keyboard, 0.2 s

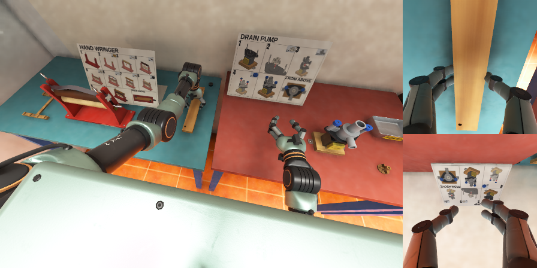R 319 466 311, 17 20 97, -98 6 16, 42, tips 0 -30 146, 12 29 146, -12 29 147. L -40 654 544, 0 100 0, 98 0 -21, 49, tips 0 33 145, 12 -33 146, -12 -33 147. Base. Camera 692, 0 87 49, 100 0 0

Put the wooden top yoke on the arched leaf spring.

L> a17 r30 w2 i1 e1 j1 x15
